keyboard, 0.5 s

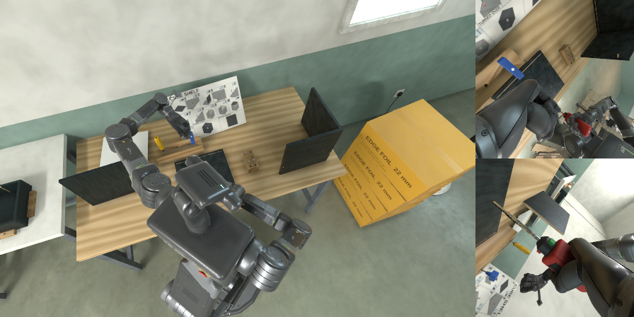R -200 1043 564, -41 0 91, -91 0 -41, 0, tips 18 38 119, 21 50 121, 5 43 119, -11 47 119, -27 62 110. L -259 1002 736, 47 3 -88, -42 -87 -26, 0, tips 21 -44 80, 17 -47 124, 6 -44 74, -10 -40 66, -22 -38 60. Base. Camera 2033, -1 86 51, 100 2 0

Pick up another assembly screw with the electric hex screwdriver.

R> d26 r3 w22 e1 thumb -1 -1 1 little -1 0 -1
